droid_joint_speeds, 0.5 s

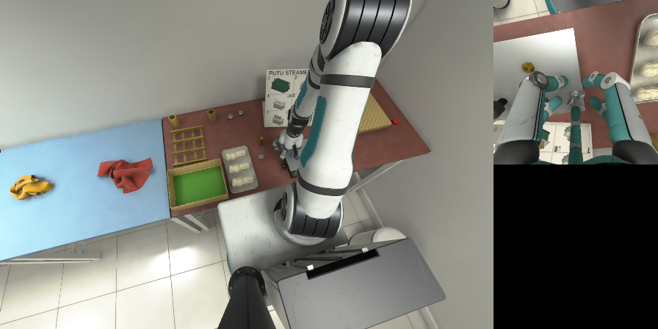R joints 22 32 133 0 15 -49, 394 -135 124, 0 0 -100, 90 44 0, 49, tips 0 -33 148, 31 -10 147, 19 26 147, -19 26 147, -31 -11 147. Torso joints 812. Base. Camera 1 169 936, 41 -12 -90, -27 -96 0

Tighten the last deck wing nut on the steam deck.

[-0.03, 0.00, -0.03, 0.00, 0.03, 0.03, 0.57, 0.000, -0.004, -0.001, 0.000, -0.001, 0.001, 0.002, 0.002, 0.000, -0.001, 0.002, 0.000, 0.000, 0.000, 0.000, 0.000, 0.000, 0.000, 0.000]
